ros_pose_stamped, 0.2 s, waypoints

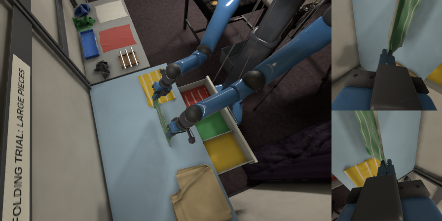R 655 -257 1018, 44 -24 -86, 76 -41 50, 6. L 769 -45 1017, 44 -24 -86, -76 41 -50, 4. Base. Camera 923 110 1826, -28 -30 -91, -67 74 -4
right_pose: {position: {x: 0.6554, y: -0.2568, z: 1.0178}, orientation: {x: 0.829, y: 0.494, z: 0.133, w: 0.224}}
right_gripper: {position: 0.0063}
left_pose: {position: {x: 0.7694, y: -0.0453, z: 1.0174}, orientation: {x: -0.495, y: 0.829, z: -0.224, w: 0.132}}
left_gripper: {position: 0.0036}
base: {forward: 0.0000, left: 0.0000, turn_left: 0.000}

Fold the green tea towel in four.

right_pose: {position: {x: 0.6557, y: -0.2568, z: 1.0018}, orientation: {x: 0.829, y: 0.494, z: 0.132, w: 0.225}}
right_gripper: {position: 0.0000}
left_pose: {position: {x: 0.7697, y: -0.0453, z: 1.0017}, orientation: {x: -0.495, y: 0.829, z: -0.224, w: 0.132}}
left_gripper: {position: 0.0059}
base: {forward: -0.0001, left: 0.0001, turn_left: 0.000}
